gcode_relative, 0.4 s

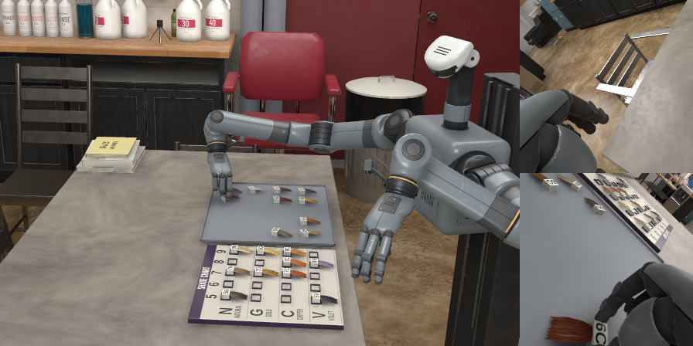R 559 -484 783, 1 3 -100, 5 100 3, 9, tips 16 29 123, 25 65 125, 6 44 69, -13 40 61. L 434 442 1003, 0 0 -100, -71 -70 0, 96, tips 17 13 122, 29 -106 123, 6 -107 125, -18 -107 121. Base. Camera 944 1599 1633, -22 -91 -34, -97 22 2

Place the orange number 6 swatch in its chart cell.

T1 G91 G1 X-2.7 Y34.7 Z30.7 A0.4 B0.1 C-0.4 S0.0
T1 M100 (index) 0.0 -1.0 -0.9
T1 M100 (middle) 0.0 0.1 -3.5
T1 M100 (ring) -0.1 1.0 -3.2
